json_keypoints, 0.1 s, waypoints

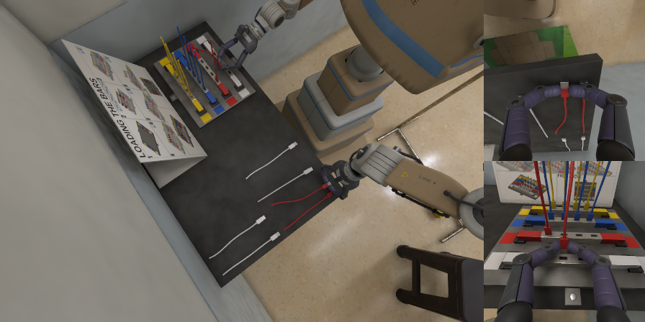R 455 -220 45, 90 17 -41, 19 -98 0, 7, tips 0 -13 144, 0 11 145. L 312 317 1, 22 2 -97, -9 100 0, 8, tips 0 13 128, 0 -12 130. Base. Camera 629 321 860, -11 -22 -97, -91 42 0
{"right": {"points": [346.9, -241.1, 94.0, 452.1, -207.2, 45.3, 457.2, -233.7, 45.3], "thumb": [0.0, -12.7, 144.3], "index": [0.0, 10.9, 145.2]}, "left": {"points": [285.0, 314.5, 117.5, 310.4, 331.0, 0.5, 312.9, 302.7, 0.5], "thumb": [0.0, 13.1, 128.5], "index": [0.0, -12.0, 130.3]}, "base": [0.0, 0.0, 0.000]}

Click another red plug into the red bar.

{"right": {"points": [343.0, -241.9, 93.5, 448.6, -211.5, 44.3, 452.3, -231.1, 44.3], "thumb": [0.0, 10.5, 132.8], "index": [0.0, -23.2, 124.1]}, "left": {"points": [284.5, 314.7, 116.6, 310.3, 326.9, -0.4, 312.1, 307.0, -0.4], "thumb": [0.0, 10.7, 127.7], "index": [0.0, -8.2, 128.1]}, "base": [-0.1, 0.0, -0.001]}
